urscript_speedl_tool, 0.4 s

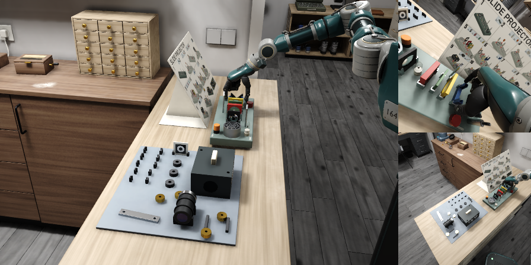R 160 604 1375, 0 100 -2, -99 0 14, 43, tips 15 7 124, 15 86 125, 6 43 69, -10 41 60, -22 41 54. Base. Camera 695, 1 49 87, 100 -2 0

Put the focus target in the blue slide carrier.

speedl(in_tool([0.001, 0.000, -0.005, 0.00, 0.00, 0.00]), a=5)
rq_move(140)
set_thumb([0.000, 0.000, 0.000])
set_index([0.000, 0.000, 0.000])
set_middle([0.000, 0.001, 0.007])
set_ring([0.000, -0.001, 0.009])
set_little([0.000, 0.000, 0.006])
set_base([0.000, 0.000, 0.000])
